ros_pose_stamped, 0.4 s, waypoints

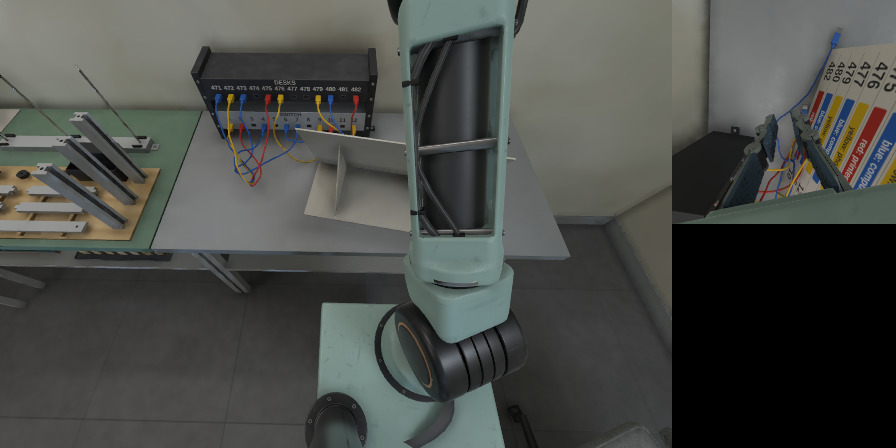R 581 -59 936, 6 -12 -99, -92 -40 0, 23. Base. Camera -14 136 1406, 49 1 -87, 3 -100 0
pose: {position: {x: 0.5811, y: -0.0590, z: 0.9361}, orientation: {x: 0.835, y: -0.546, z: 0.057, w: 0.036}}
gripper: {position: 0.0231}
base: {forward: 0.0000, left: 0.0000, turn_left: 0.000}

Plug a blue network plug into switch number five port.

pose: {position: {x: 0.5336, y: -0.0369, z: 0.8240}, orientation: {x: 0.697, y: -0.707, z: 0.020, w: 0.114}}
base: {forward: 0.0002, left: 0.0000, turn_left: 0.000}
